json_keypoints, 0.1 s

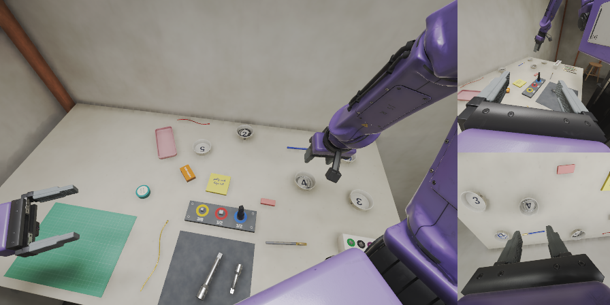R 374 -409 195, 27 -14 -95, 46 89 0, 50. L 416 216 264, -3 -100 -8, -99 4 -15, 94. Base. Camera 120 -28 710, 57 -23 -79, -37 -93 0
{"right": {"points": [340.9, -391.8, 309.3, 357.7, -439.8, 195.2, 389.9, -377.9, 195.2]}, "left": {"points": [419.1, 335.3, 273.7, 359.8, 217.9, 255.1, 472.5, 213.6, 271.9]}, "base": [0.0, 0.0, 0.000]}

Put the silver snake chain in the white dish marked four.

{"done": true}
